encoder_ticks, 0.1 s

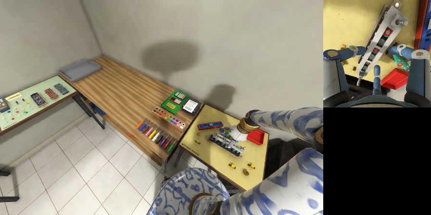R joints 12 25 17 117 -11 39 13, 461 19 857, 0 0 -100, 100 -1 0, 57, tips 0 -36 139, 32 18 138, -32 18 139. Torso joints 485. Base. Camera 2 196 1504, 51 38 -77, 59 -81 0
2180,2331,2241,3383,1919,2493,2196,57,0,-36,139,32,18,138,-32,18,139,485,0,0,2048

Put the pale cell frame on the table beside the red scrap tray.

2178,2334,2240,3385,1918,2489,2198,51,0,-32,135,27,16,134,-28,16,134,485,0,0,2048
